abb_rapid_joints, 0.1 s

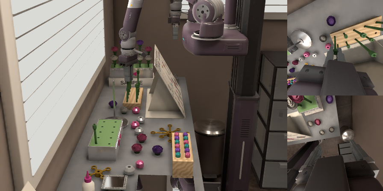R joints 72 28 24 105 0 22 -71, 174 -529 272, 0 0 -100, 0 -100 0, 94. L joints -31 53 21 87 0 19 1, 410 -19 162, -1 1 -100, -50 -87 0, 14. Torso joints 882. Base. Camera 236 1750 741, 5 -93 -35, -100 -6 0
T_ROB_R: MoveAbsJ [71.6,28.4,24.0,105.4,-0.1,22.3,-71.5], vmax, fine, tool0;
T_ROB_R: g_MoveTo 94.0;
T_ROB_L: MoveAbsJ [-30.6,52.7,21.3,87.4,-0.1,19.1,0.6], vmax, fine, tool0;
T_ROB_L: g_MoveTo 13.5;
Set_torso [881.6];
Set_base [0.0,0.0,0.0];

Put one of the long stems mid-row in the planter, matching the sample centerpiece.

T_ROB_L: MoveAbsJ [-30.6,52.2,21.2,87.7,0.0,19.3,0.5], vmax, fine, tool0;
T_ROB_L: g_MoveTo 0.3;
